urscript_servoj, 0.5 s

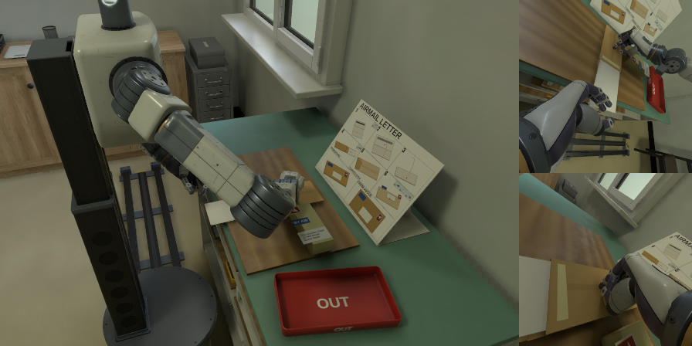R joints 55 52 -100 100 51 -1 7, 472 -106 38, 18 30 -94, 47 81 35, 0, tips 21 44 80, 18 45 123, 6 44 75, -10 40 66, -22 39 60. L joints -31 31 -54 127 -27 -28 124, 184 -61 88, 2 -95 -30, -87 -16 46, 19, tips 15 -30 124, 24 -64 125, 6 -64 125, -10 -40 66, -22 -39 59. Torso joints 792. Base. Camera 58 -1005 854, 27 76 -60, 95 -32 2
servoj([0.9558, 0.9044, -1.7491, 1.7516, 0.8883, -0.0258, 0.1191]) # right
rq_move(255) # right
set_thumb([0.021, 0.044, 0.080]) # right
set_index([0.018, 0.045, 0.123]) # right
set_middle([0.006, 0.044, 0.075]) # right
set_ring([-0.010, 0.040, 0.066]) # right
set_little([-0.022, 0.039, 0.060]) # right
servoj([-0.5343, 0.5466, -0.9458, 2.2155, -0.4700, -0.4809, 2.1607]) # left
rq_move(204) # left
set_thumb([0.015, -0.030, 0.124]) # left
set_index([0.024, -0.064, 0.125]) # left
set_middle([0.006, -0.064, 0.125]) # left
set_ring([-0.010, -0.040, 0.066]) # left
set_little([-0.022, -0.039, 0.059]) # left
set_torso([0.792])
set_base([0.000, 0.000, 0.0000])

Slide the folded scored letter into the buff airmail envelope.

servoj([0.9530, 0.9000, -1.7597, 1.7395, 0.8887, -0.0245, 0.1182]) # right
set_index([0.019, 0.037, 0.121]) # right
servoj([-0.1010, 0.6587, -1.2925, 2.2634, -0.4638, -0.6225, 1.6445]) # left
set_index([0.024, -0.065, 0.125]) # left
set_middle([0.006, -0.063, 0.125]) # left
set_little([-0.021, -0.039, 0.059]) # left
set_base([0.000, 0.000, 0.0002])
